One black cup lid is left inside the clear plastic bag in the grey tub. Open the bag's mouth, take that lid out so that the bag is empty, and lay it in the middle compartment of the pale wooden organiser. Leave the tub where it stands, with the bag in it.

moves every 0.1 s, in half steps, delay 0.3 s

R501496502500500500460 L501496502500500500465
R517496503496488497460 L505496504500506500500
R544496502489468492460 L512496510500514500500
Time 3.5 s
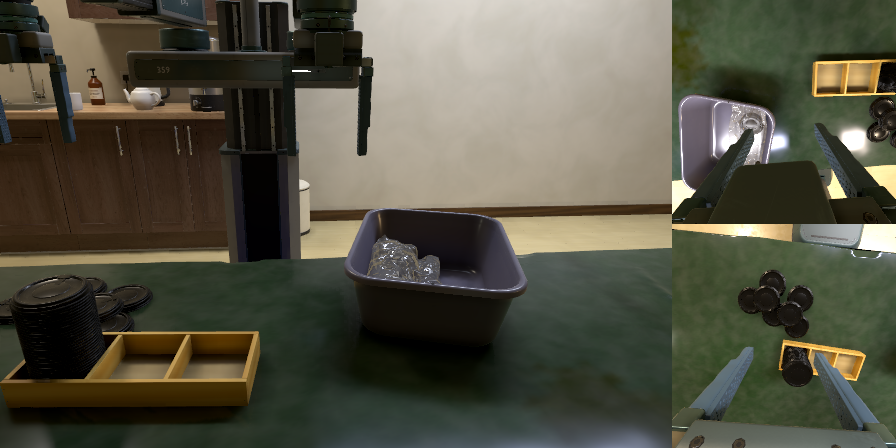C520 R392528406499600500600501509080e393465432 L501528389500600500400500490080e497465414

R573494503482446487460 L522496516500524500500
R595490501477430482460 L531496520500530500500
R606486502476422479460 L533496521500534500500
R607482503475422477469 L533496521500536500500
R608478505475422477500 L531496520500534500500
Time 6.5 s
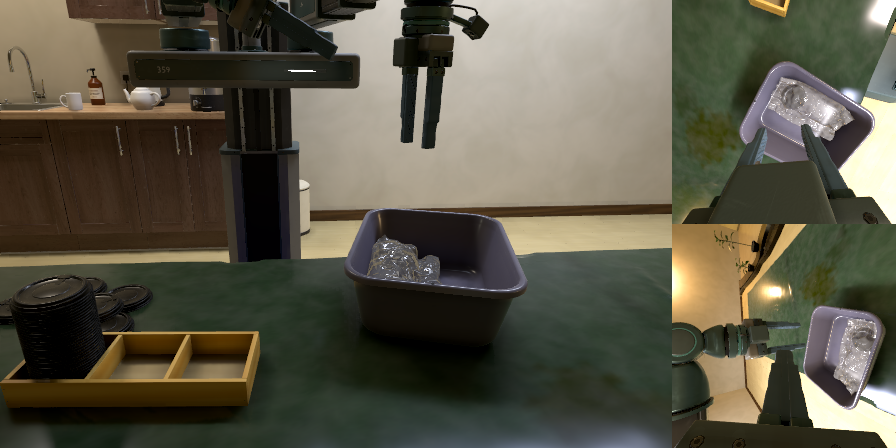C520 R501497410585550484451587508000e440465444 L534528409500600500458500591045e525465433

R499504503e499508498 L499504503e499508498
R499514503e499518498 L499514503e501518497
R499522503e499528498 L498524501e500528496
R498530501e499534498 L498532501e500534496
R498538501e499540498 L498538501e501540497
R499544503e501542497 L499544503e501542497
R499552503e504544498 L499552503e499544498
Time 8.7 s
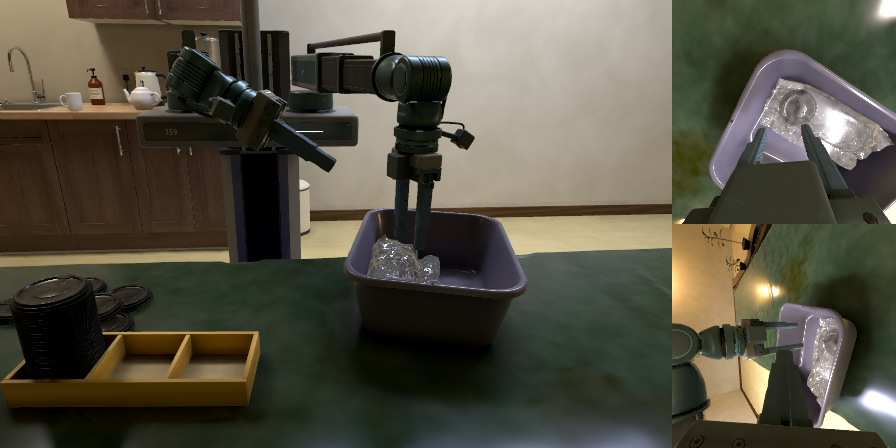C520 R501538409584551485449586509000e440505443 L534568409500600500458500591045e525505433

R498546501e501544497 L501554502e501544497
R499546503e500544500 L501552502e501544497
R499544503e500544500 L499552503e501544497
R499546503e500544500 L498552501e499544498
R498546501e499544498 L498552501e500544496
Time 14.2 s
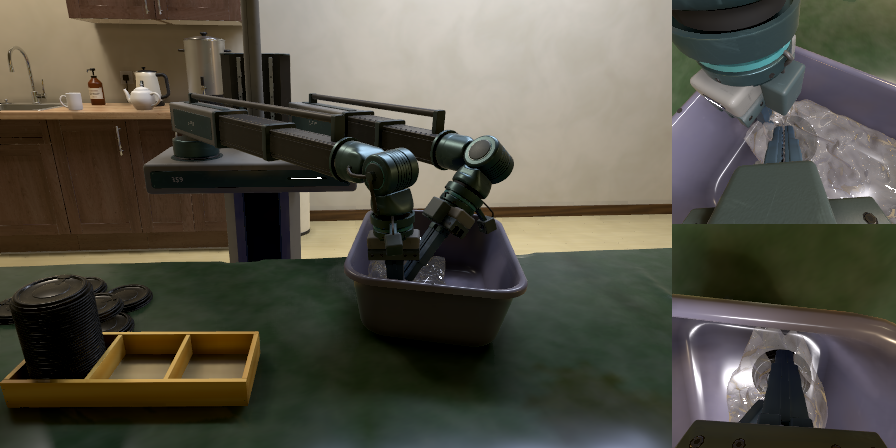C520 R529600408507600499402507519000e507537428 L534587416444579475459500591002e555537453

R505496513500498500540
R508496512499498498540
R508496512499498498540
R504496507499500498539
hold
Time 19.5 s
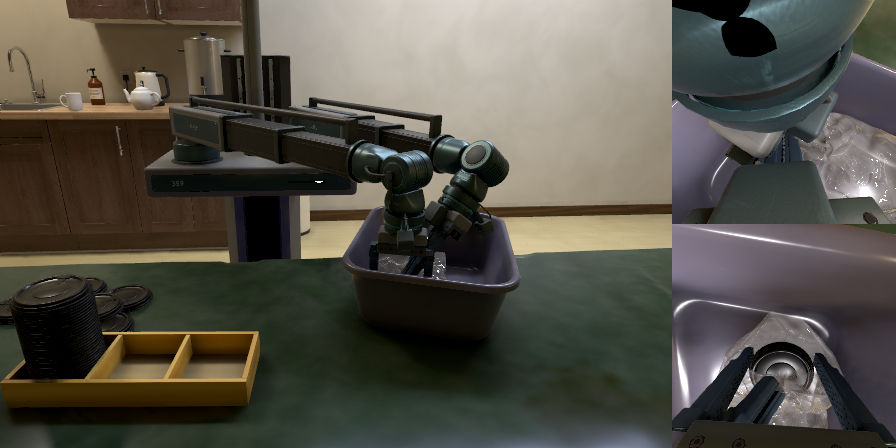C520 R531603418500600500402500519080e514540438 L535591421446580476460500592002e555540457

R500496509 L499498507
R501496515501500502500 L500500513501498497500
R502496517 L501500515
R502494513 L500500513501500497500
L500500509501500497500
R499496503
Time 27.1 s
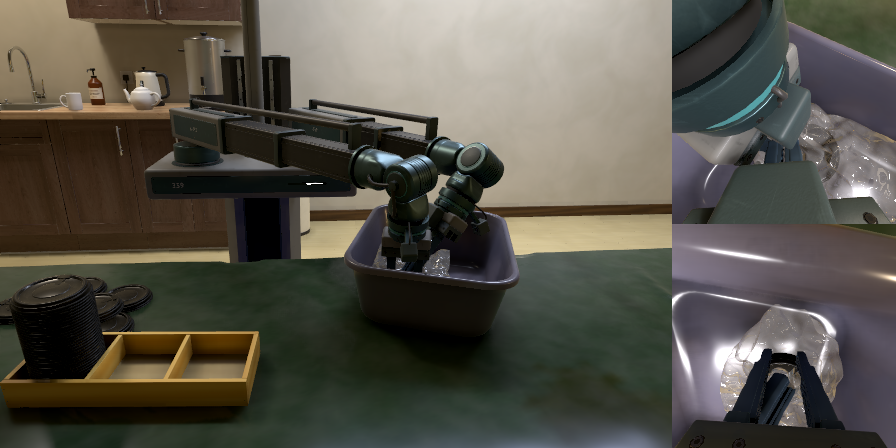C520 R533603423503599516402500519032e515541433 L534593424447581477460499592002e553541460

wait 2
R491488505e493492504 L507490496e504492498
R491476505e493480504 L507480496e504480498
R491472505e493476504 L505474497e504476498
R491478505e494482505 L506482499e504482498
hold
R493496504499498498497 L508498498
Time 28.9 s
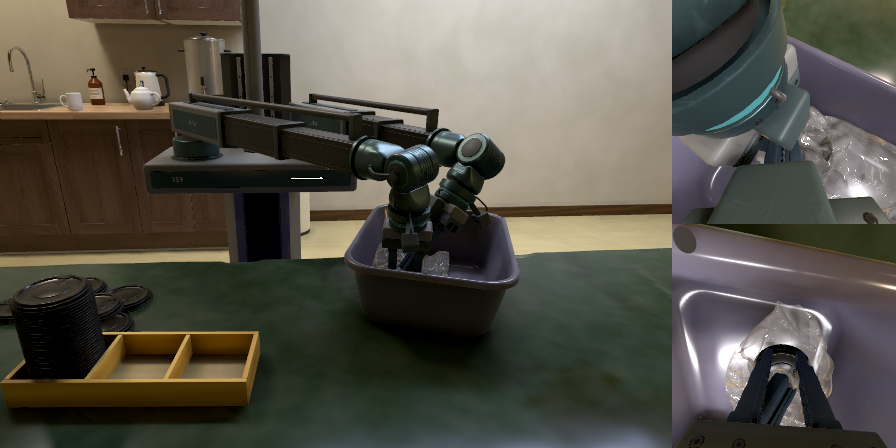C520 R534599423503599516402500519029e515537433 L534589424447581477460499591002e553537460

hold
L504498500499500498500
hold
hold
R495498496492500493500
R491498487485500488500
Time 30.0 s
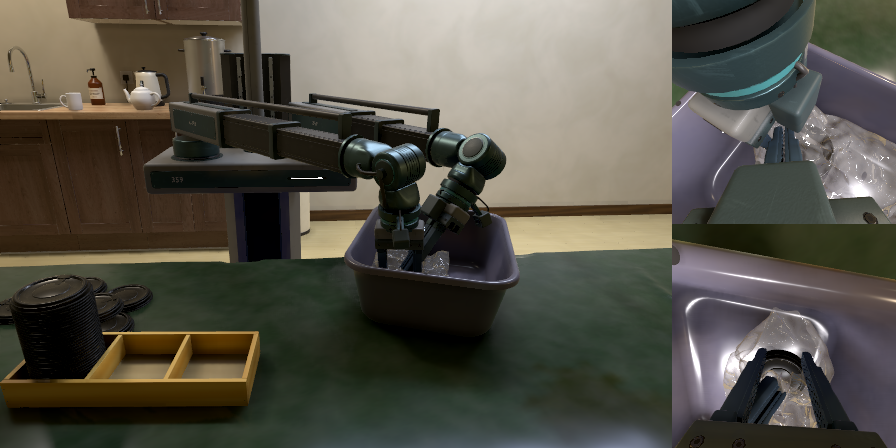C520 R532600420510599507402509519045e509537436 L535589424447582477459500591002e554537460

R495468482489500465500
R496464484492500463500
R494458485493500465500
R495454487493500465500
R495452487493500465500
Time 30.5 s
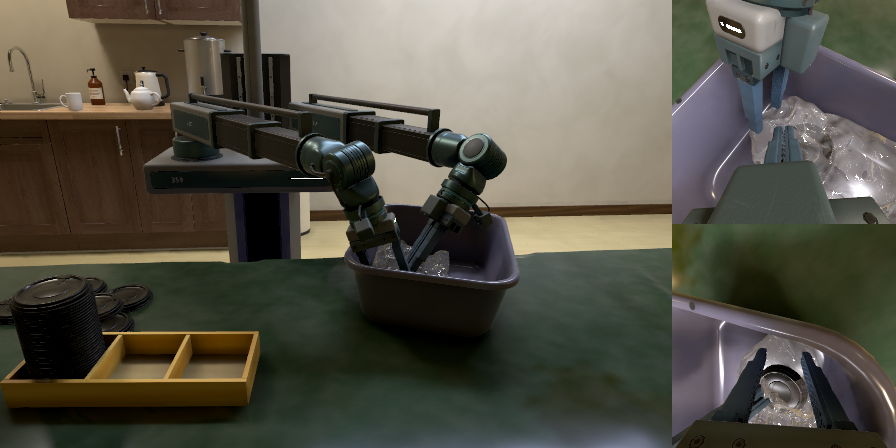C520 R529595413539592492410539517045e491537439 L535589424447582476459500591002e554537460

R494454488493500470500
R495460489494500476460
R495474491497500486460 L503498496499500498500
R496488493500500496460 L508498489500500496500
R497496490 L505500484
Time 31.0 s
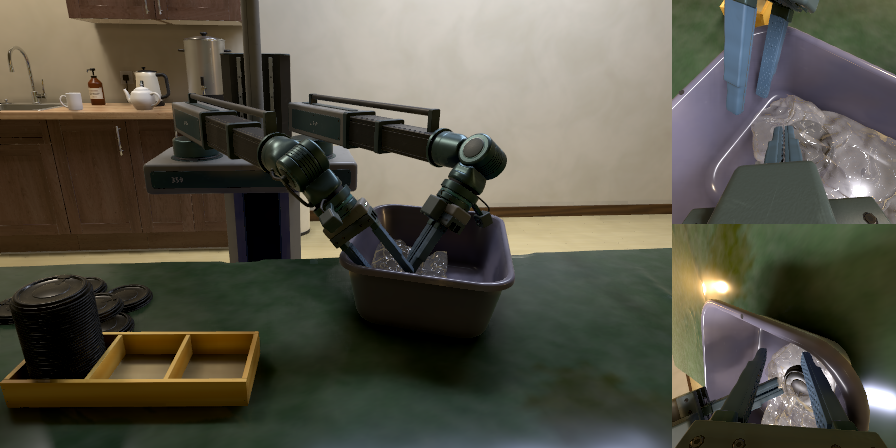C520 R529586409563576487425564514045e475537439 L535589424447582476459500591002e554537460

R496496488 L497500481
R495496482 L492500475501500497500
R494496479500500500460 L490498467
R493496474500500500472 L488500463501500497500
R493496474 L488500463502500495500
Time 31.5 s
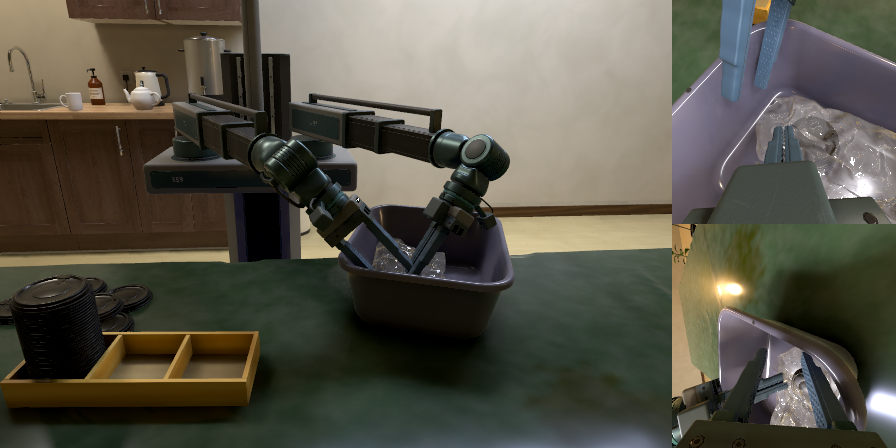C520 R528582406569571486431571513045e472537437 L537589421449583477459501591002e554537456

R494496476 L488502463
R494496479 L488500463500498496500
R495496487 L487502466502498495500
R495494498 L487500471
R483488515499500494500 L490500476501500497500
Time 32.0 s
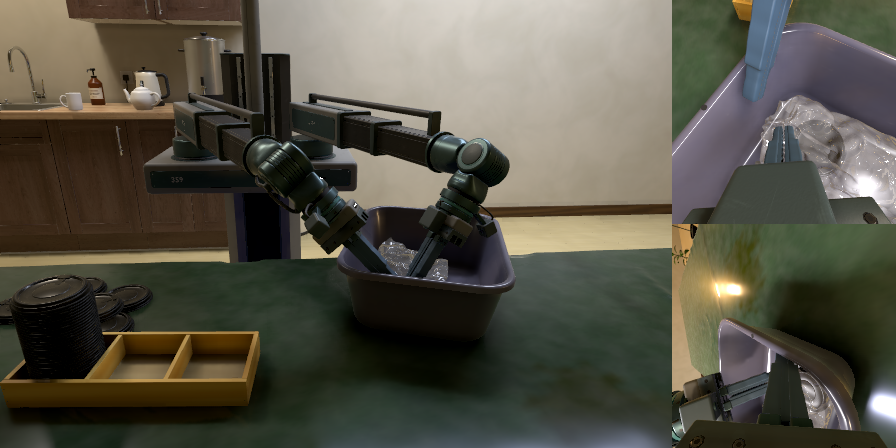C520 R526582399569571486431571513000e471537430 L534591410451585478460500591002e551537446

R470480529497500490500 L494500483500500496500
R474482524498500492500 L494500492501500497500
hold
hold
hold
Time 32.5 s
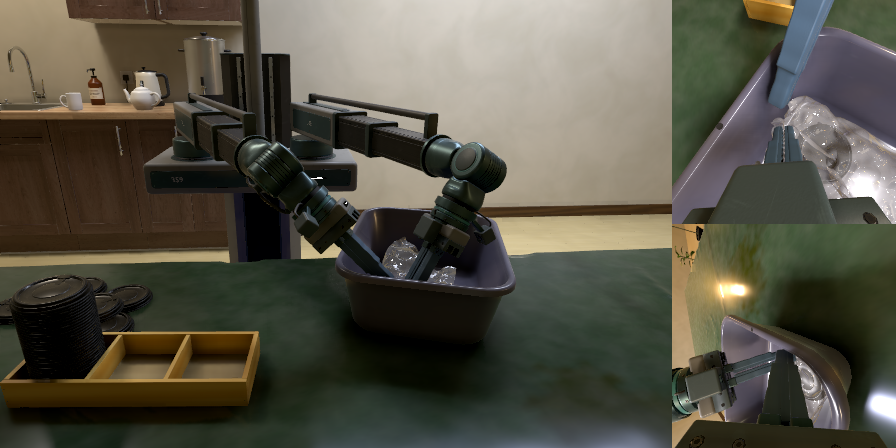C520 R524581399571569486432573513000e467537432 L532592403454586479459501591002e548537438

hold
hold
hold
R505506509501502506500 L500494518498502501500
R511516517502502513500 L503492537497502504500
R515524520503502519500 L505488554498502505500
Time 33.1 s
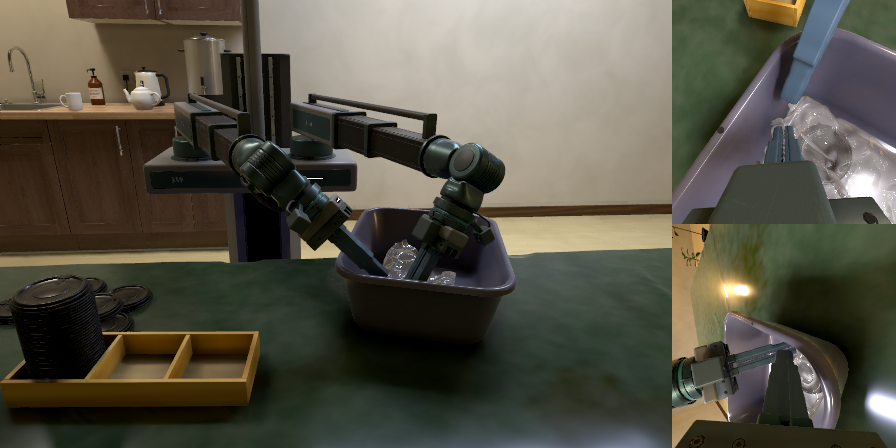C520 R522580401573567486434574513000e465537433 L531592402455587479459500591002e547537438

R514528518505502522500 L503488559499504507500
R513530511506502524500 L502488553499504507500
R505530506506502524500 L501490542498502505500
R504526503506500524500 L501492524
R501524502506500524500
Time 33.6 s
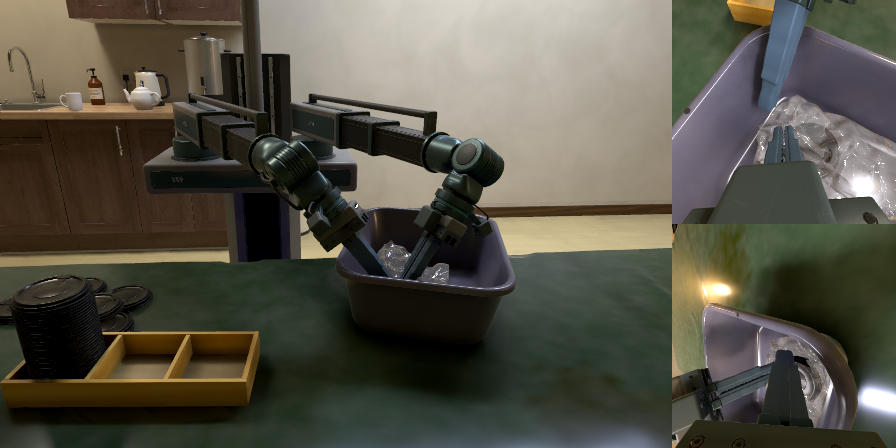C520 R525585405564576486426565515000e473537436 L532591412451585479461500592002e549537448

R501524502506500524500
R499520503504500525500 L498496501
R499518503504500525500
R499516503506500524500
R500512504506500524500
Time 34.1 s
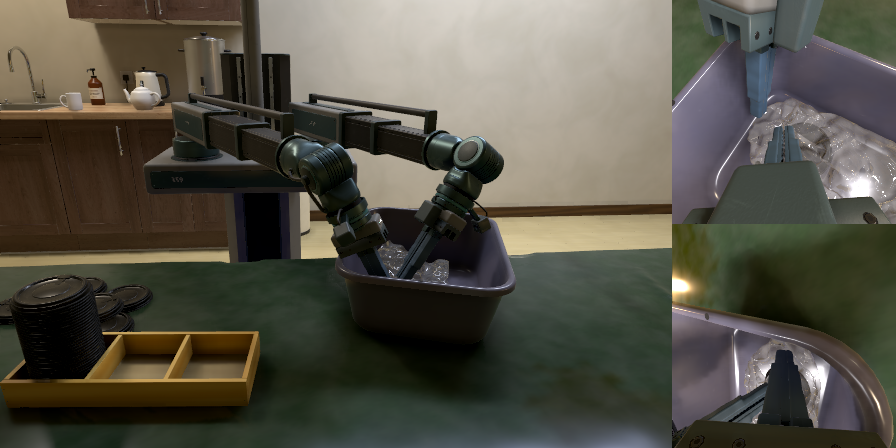C520 R526594405543590491412544519000e485537433 L533590418449583479462500592002e551537453

R499510507506500524500
R499508512506500524500
R499506512505500522500
R501504515503500523500
R504502521503500523500
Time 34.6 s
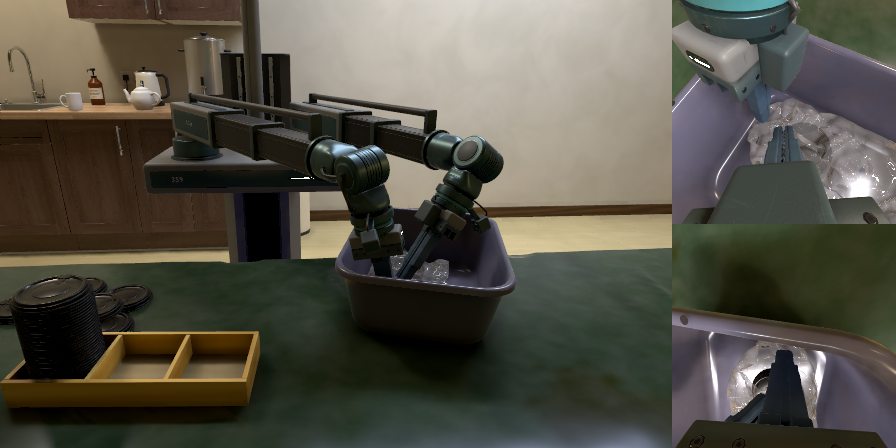C520 R527598406523597495405524521000e497537430 L532590418449584479462500592002e551537453

R506500529505500518500
R504498534504500512500
R502496526501500506500
hold
hold
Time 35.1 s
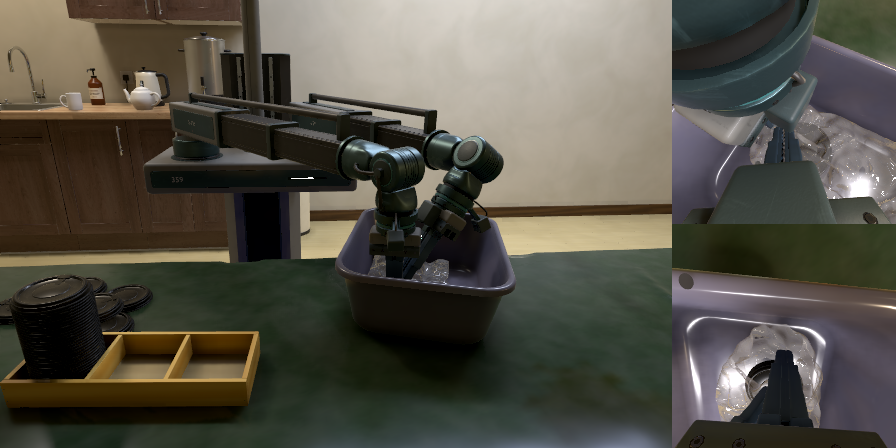C520 R528600412502600500402502522000e510537431 L532590418449584479462500592002e551537453

R502496508
hold
hold
hold
hold
hold
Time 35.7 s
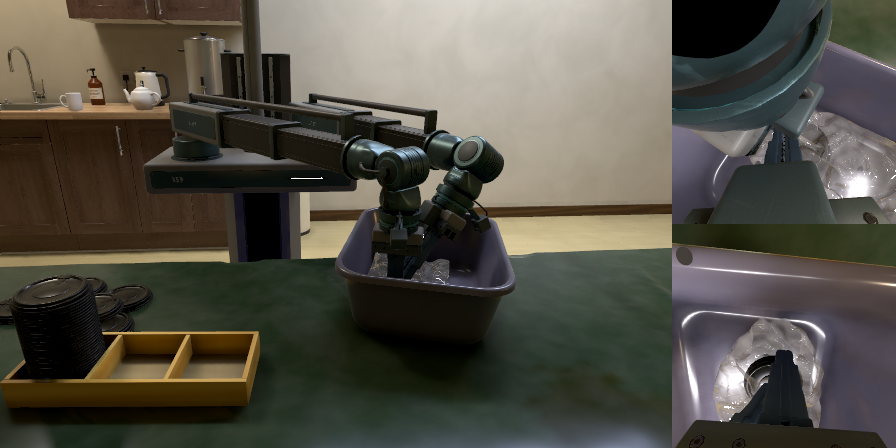C520 R528600413500600500402500522000e512537433 L533590419449584480462499592002e551537453

hold
R503496519 L500494504
R504496529 L506494517
R505496540 L511494526
R504496543 L514494531
R502496539 L515494528
R499496532 L513494520497498499500
R498496521 L509494509
L507496501497498499500
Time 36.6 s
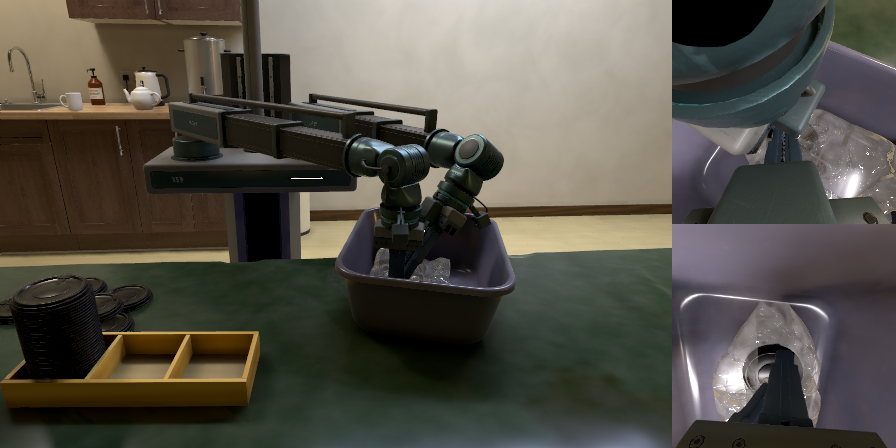C520 R529600419500600500402500522000e513537439 L534590425449583480462499593002e552537459

L502496499
L498496501
hold
hold
hold
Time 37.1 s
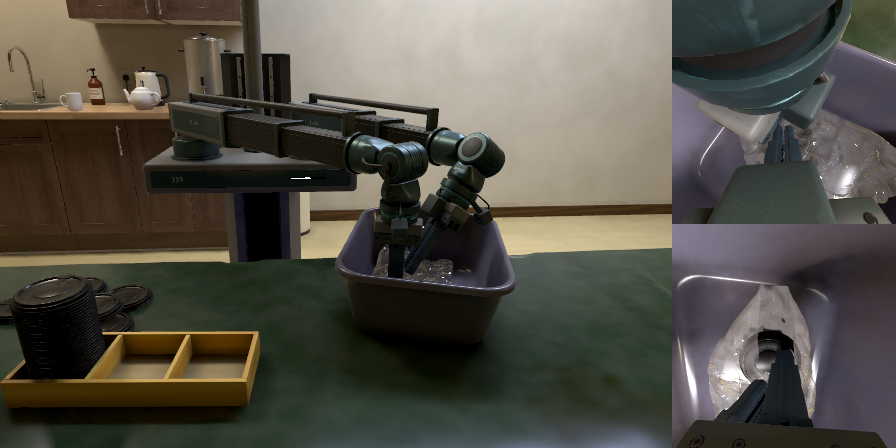C520 R530600423500600500402500522000e513537443 L536590427449583478462500592002e554537462

hold
R498500501 L498498501
R498506501e500510500 L498506501e502510499
R498512501e500516500 L498512501e502516499
R498510501e500512500 L498508501e502512499
hold
R498500501 L500500500
hold
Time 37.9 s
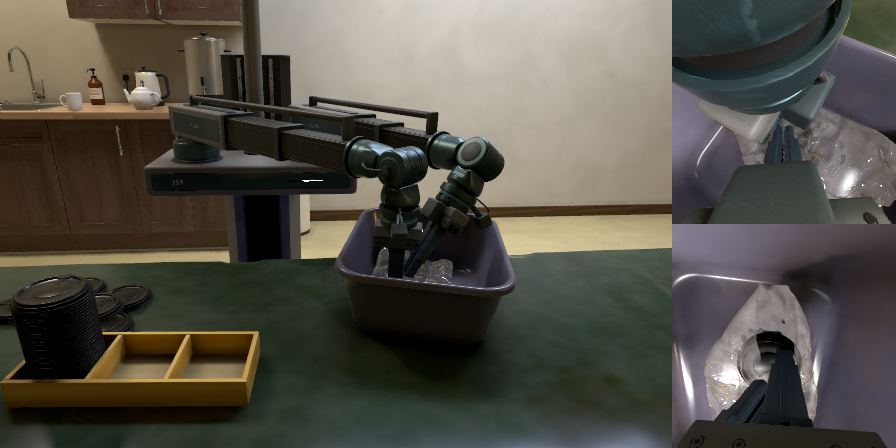C520 R530602423500600500402500522000e513539443 L536592427449583478462500592002e554539462

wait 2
R496500497 L498498496
R494500492501498502500 L495498491501500502500
R490500485 L494498483
R487500480 L491498478
R487500475 L491498478
R486500473 L490498476
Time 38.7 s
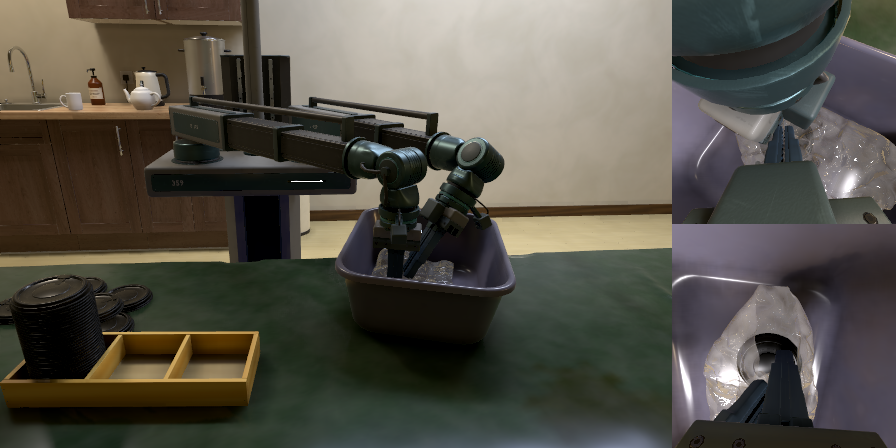C520 R529602423500600500402500521000e513540442 L536592427448583479462500592002e554540461

R485500472 L489500479
R485500472 L490500480
R486500473 L493498486
R489500474 L493498490
R492500480
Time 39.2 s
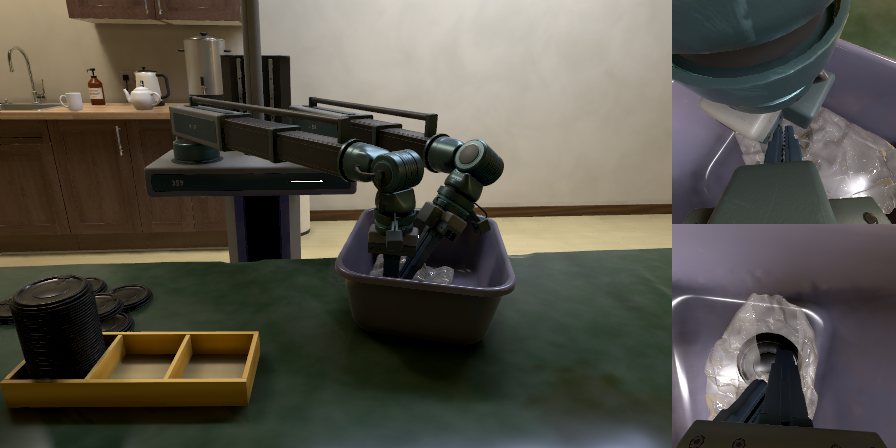C520 R526602417500600501402500521000e511540436 L533592421448583479462500592002e552540456

hold
hold
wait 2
L499500498
hold
hold
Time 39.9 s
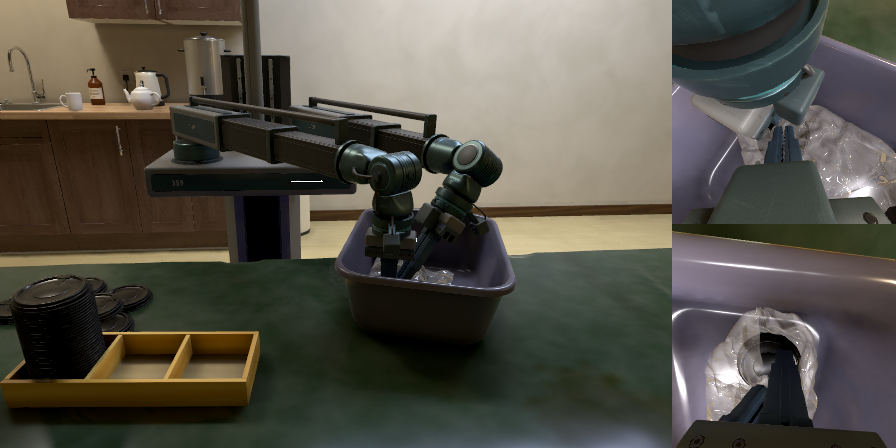C520 R525602414500600501402500520000e509540433 L532592419448583478462500592002e551540454

L499500498
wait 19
R495498494
R495494494 L500494500
R495488494e498490496 L500488500e500490500
R496484497500502500500e498486496 L498484501e500486500
hold
L498494501
R498496501
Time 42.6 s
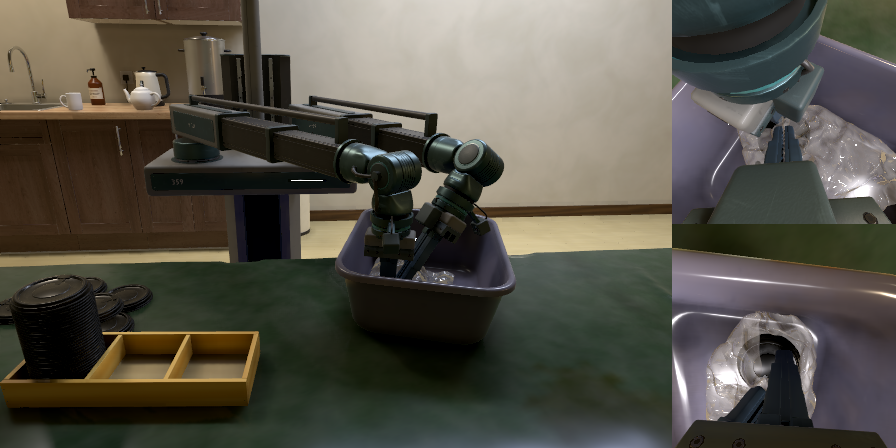C520 R525602413500600500402500521000e509539433 L532591419448583479462500592002e551539454

hold
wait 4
R500496500500500500512
R508496498
R515496494499500498540
R518496495499500498540 L499496503
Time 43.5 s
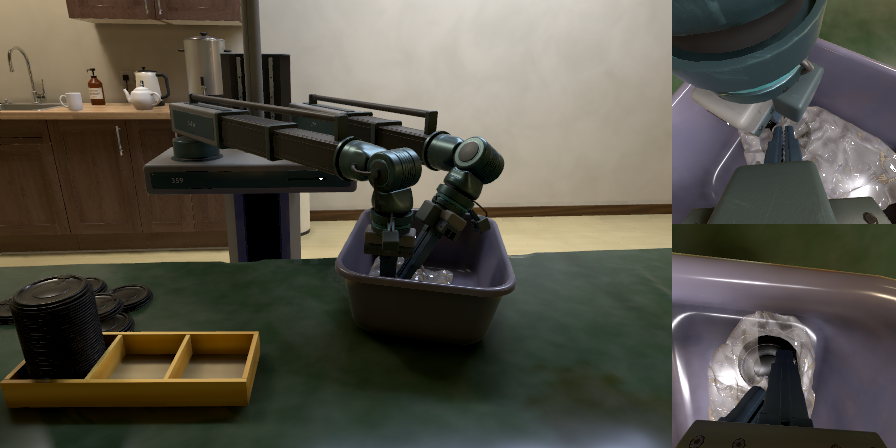C520 R525601413500600500402500521000e509538433 L532590419448583479461500592002e551538454

R516496496500500500540
R511496499500500500540
R504496500500500500535
hold
hold
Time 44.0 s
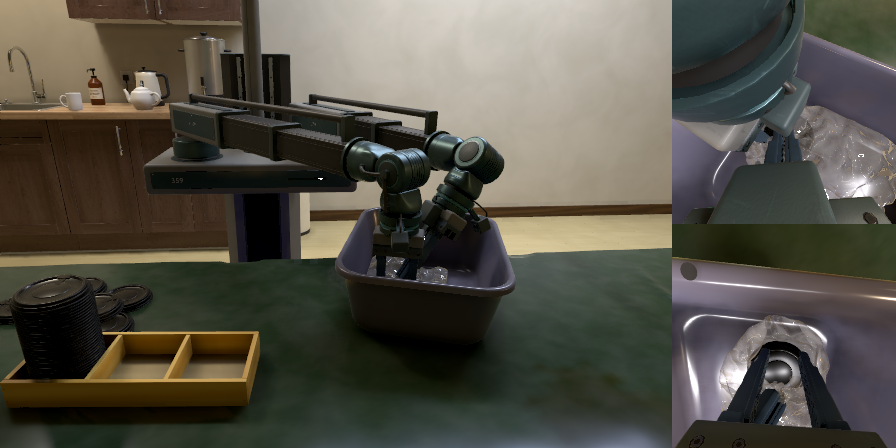C520 R528601412500600500402500521038e513538431 L533590419448583479462500592002e551538454

hold
hold
hold
R497496504497500499490
R496496506497500499490 L497498504499500498500
R498496510500500500490 L499498507
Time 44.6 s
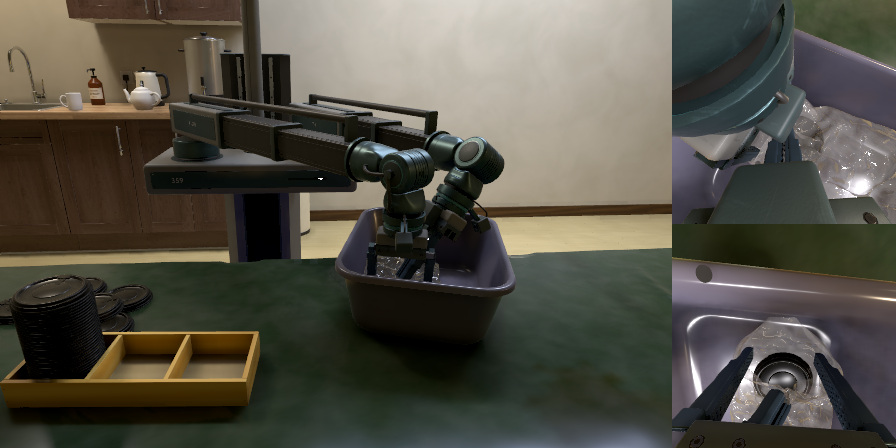C520 R529601411500600500402500521080e513538431 L533590419448583479462500592002e551538454

R498496514 L501496511
R500496522500500500490 L504496516
R502496530500500500490 L505496522
R504496534500500500490 L506496529
R504496534500500500490 L506496529
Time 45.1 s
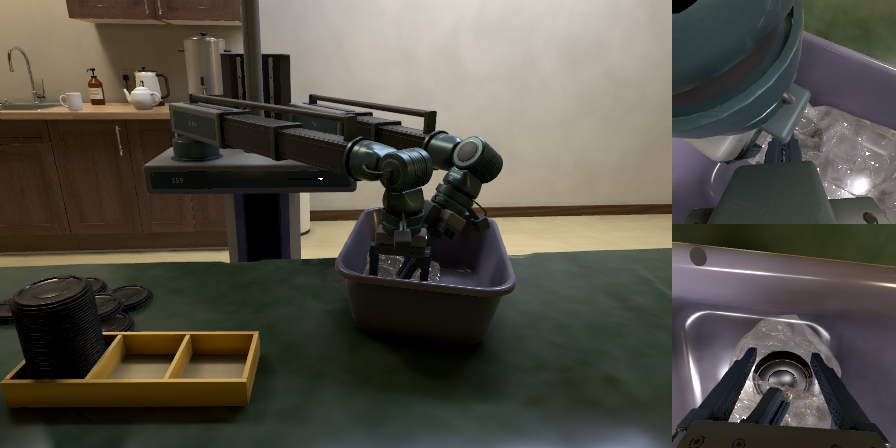C520 R529601413500600500402500521070e513538433 L533590420449583478461500592002e551538455

R502496530500500500490 L504496525
R503496523500500500490 L503496519
R500496513500500500490 L501496511
R500496504500500500494
R498496501
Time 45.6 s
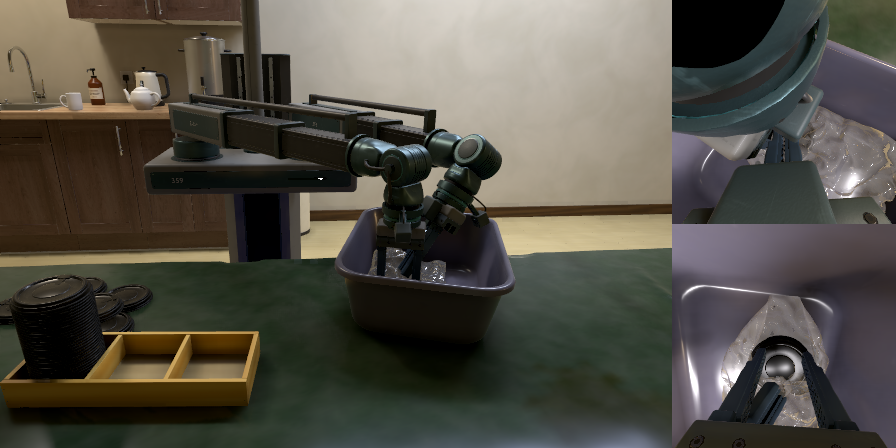C520 R530601421500600500402500521047e514538441 L534590426449583478462500592002e552538461

hold
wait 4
L497496504
hold
hold
hold
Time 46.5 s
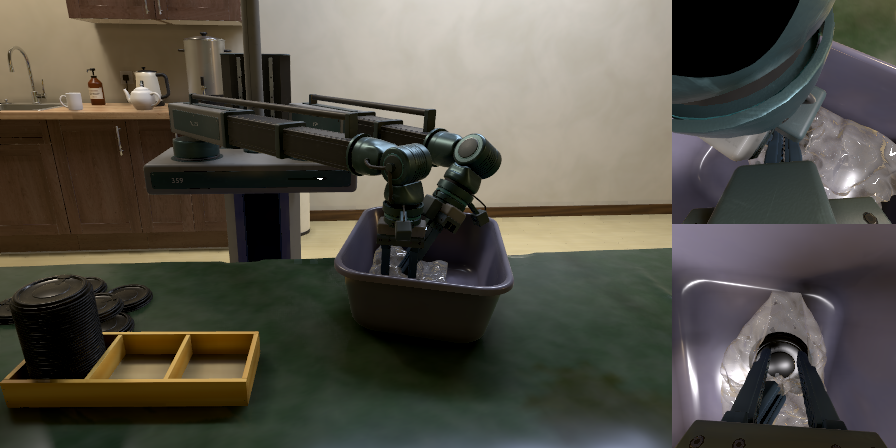C520 R531601423500600500402500521034e514538442 L535590427449583478462500592002e552538462

R499498503 L498498501
R499504503e498508501 L498504501e501508497
R498508501e498512501 L498508501e501512497
R498506501e498510501 L498504501e501510497
Re498504501 Le502504499
hold
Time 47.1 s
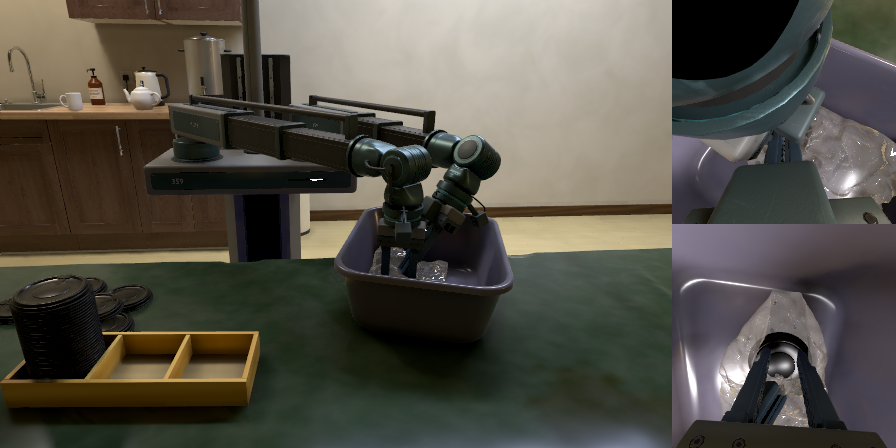C520 R531602423500600500402500521034e514538442 L535591428449583478462500592002e552538462

L498498501
hold
hold
R498498496 L500498496
R497498490 L499498489501500502500
R495498482 L495498482
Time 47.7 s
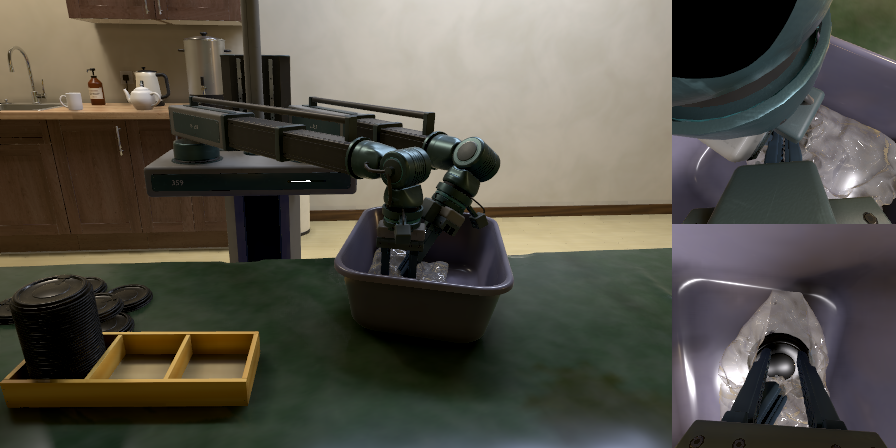C520 R531602423500600500402500521034e514540442 L535592428449583478462500592002e552540462

R494498479 L494498479
R492498475 L493498477
R492498475 L490498476500500500540
R491498473499498498500 L490498476500500500540
R491498473 L491498478499500498540
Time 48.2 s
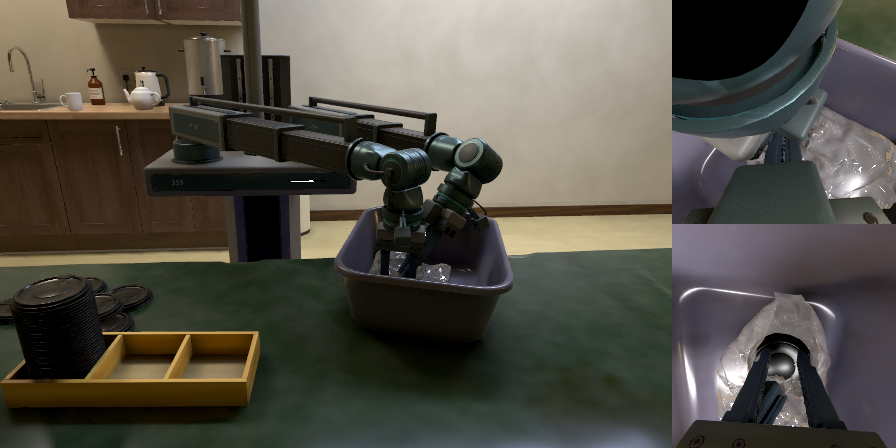C520 R530602420500600500402500521034e514540439 L534592425448583479462499592002e553540459

R491498473 L493498481499500498540
R491498478500500500500 L499498485500500500540
R490498485
R489498492
L510500488496496497500
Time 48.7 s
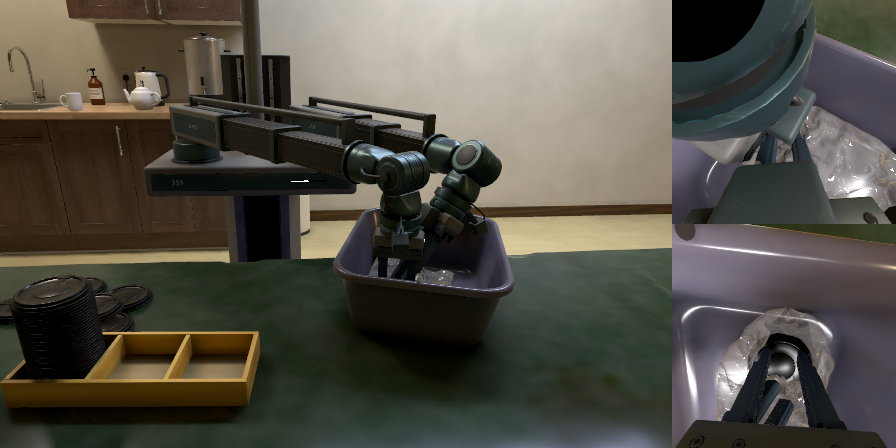C520 R529602413500600500402500521034e512539432 L531592419448583480462499593023e551539454

hold
hold
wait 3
L513500511496506497500
L518500536495516496500
L517500563496526497500
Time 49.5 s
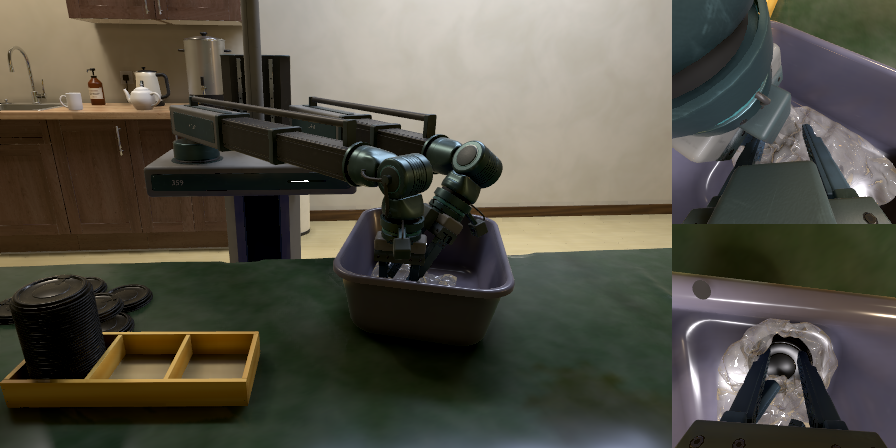C520 R529602409500600500402500522035e513539429 L531591419447582481463498593048e551539453

L516500579497532499500
L514500585499536498500
L515500587499536498500
L517500586499536498500
L517500581499536498500
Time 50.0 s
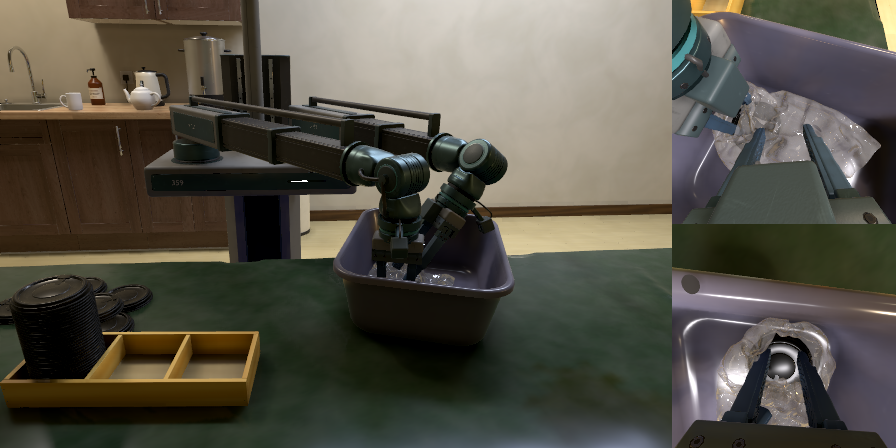C520 R528602410501600500402501521034e512539429 L535592431445583489481501598049e555539459

L513500570500532500500
L510500554502524499500
L507500530502512499500
L501498511500504500500
L498498501
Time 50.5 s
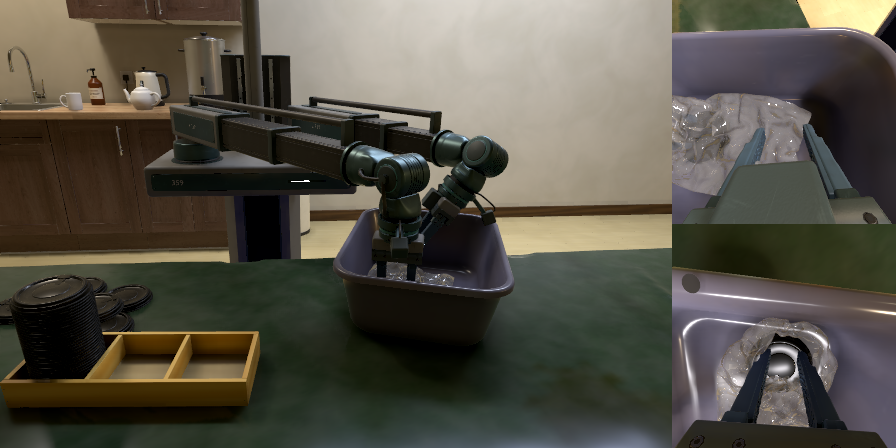C520 R528602410500600500402500521034e512539429 L539592453445584506514502599049e557539469

hold
hold
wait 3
L499508498500500491500
L499520494497500481500
L500526491495502473500
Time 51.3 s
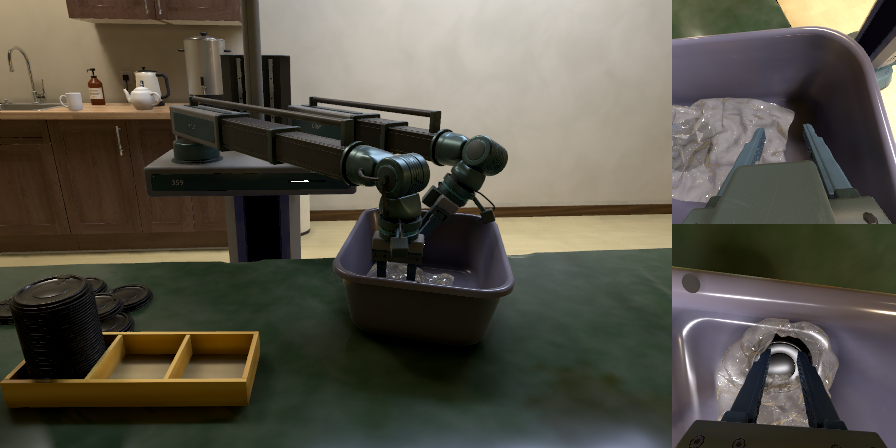C520 R528602410500600500402500521034e512539430 L540592457446584509519502598049e558539471

L501528488494502467500
L503528487493500465500
L503522487492500463500
L503518487492502463500
L501512488493502465500
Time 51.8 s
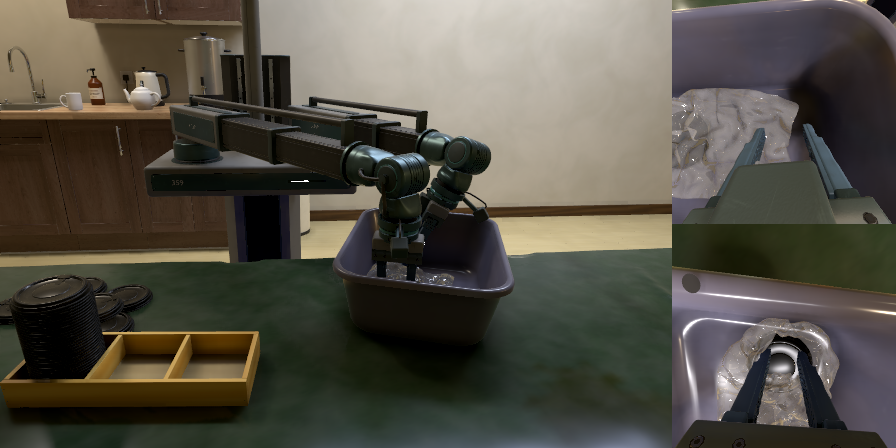C520 R528602410500600500402500521034e512539429 L540598455463593507521501598049e549539471

L502506490494500471500
L501502493495500478500
L501500497497500486500
hold
hold
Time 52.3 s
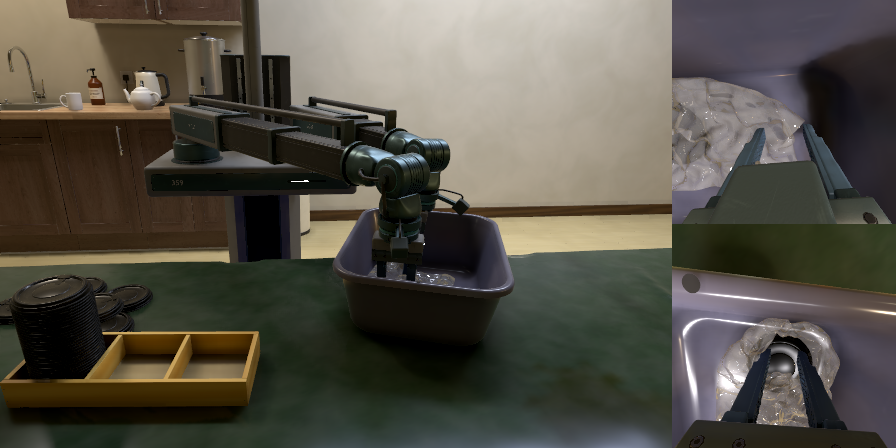C520 R528602410500600500402500521034e512539430 L541602452492600502522500598049e533539473

L498498501500500500460
L498498501500500500460
L500498500500500500460
hold
L498498501
L498498501500500500460
hold
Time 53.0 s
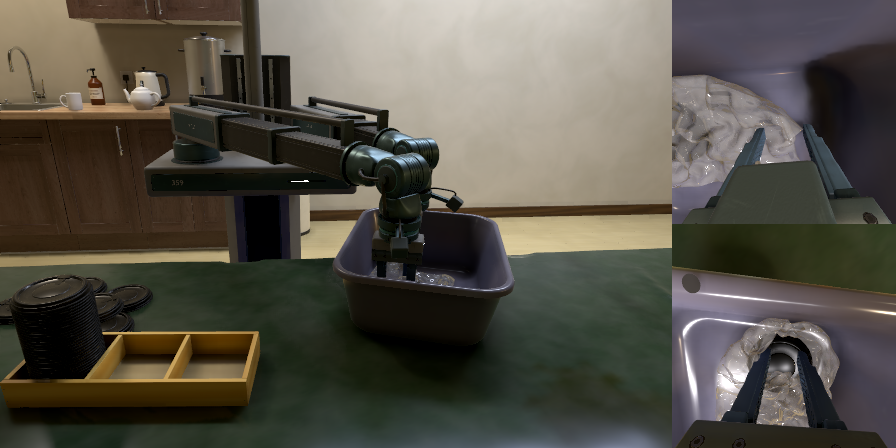C520 R528602410500600500402500521034e512539429 L541602451500600501521499598049e530539473

hold
hold
hold
hold
hold
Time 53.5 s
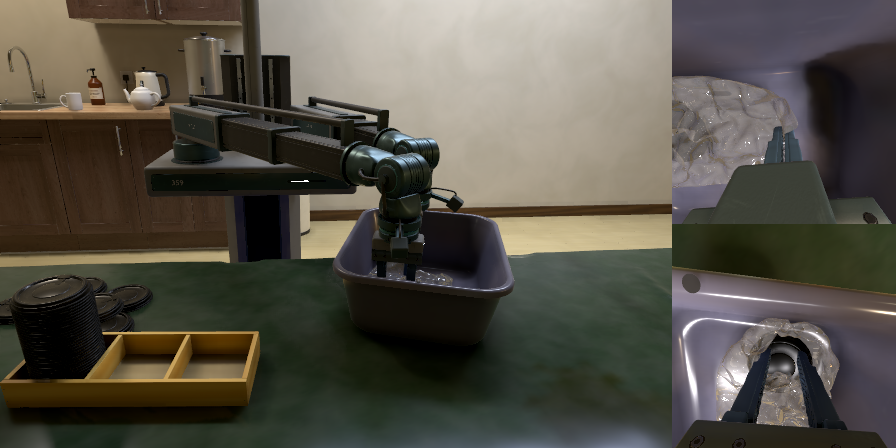C520 R528602410500600500402500521034e512539430 L541602451500600501521499598002e530539473

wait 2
L500498509500500504500
L500498518501500506500
L500498527502500508500
L503498532503500510500
L505496536503500510500
L503496537503500510500
L502496539504502512500
L503496541505502511500
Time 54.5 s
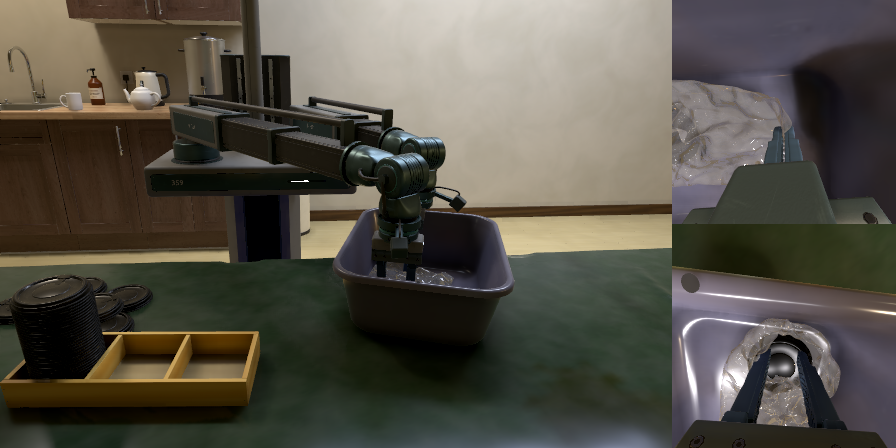C520 R528602410500600500402500521034e512539430 L542602455494600501521500598002e533539477

R496498500 L505496540506500508500
L506496538509500504500
R495498498 L506498533510502502500
hold
hold
